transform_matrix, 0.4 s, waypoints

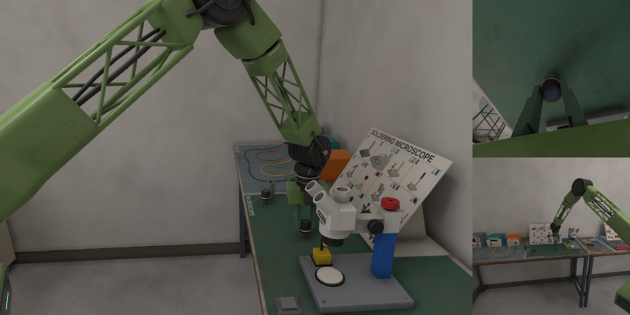R 904 46 33, 0 0 -100, 87 -50 0, 31. Base. Camera 307 -531 498, 51 81 -29, 84 -54 -2
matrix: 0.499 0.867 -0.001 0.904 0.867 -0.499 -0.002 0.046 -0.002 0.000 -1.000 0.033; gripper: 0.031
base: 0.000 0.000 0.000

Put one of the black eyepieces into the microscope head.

matrix: 0.491 0.852 0.183 0.863 0.871 -0.482 -0.096 0.037 0.006 0.207 -0.978 0.158; gripper: 0.018
